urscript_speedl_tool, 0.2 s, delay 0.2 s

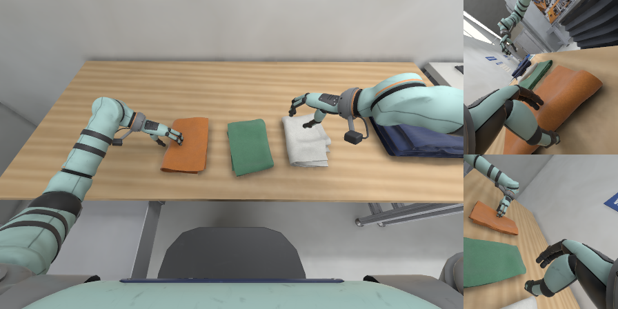R 190 361 324, -18 97 18, -69 -25 68, 35, tips 13 15 104, 18 63 105, 4 63 105. L -223 522 349, 23 97 0, -97 23 1, 54, tips 12 -6 105, 18 -73 105, 3 -73 105. Base. Head 0 53. Camera 1352, 0 87 50, 100 0 0

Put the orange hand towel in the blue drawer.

speedl(in_tool([0.000, 0.000, 0.000, 0.00, 0.00, 0.00]), a=5) # right
rq_move(144) # right
set_thumb([0.000, 0.000, 0.000]) # right
set_index([0.000, 0.000, 0.000]) # right
set_middle([0.000, 0.000, 0.000]) # right
speedl(in_tool([0.000, 0.004, 0.020, 0.00, 0.00, 0.00]), a=5) # left
rq_move(83) # left
set_thumb([0.000, 0.000, 0.000]) # left
set_index([0.000, 0.000, 0.000]) # left
set_middle([0.000, 0.000, 0.000]) # left
set_base([0.000, 0.000, 0.00])
set_head([0.00, 0.00])
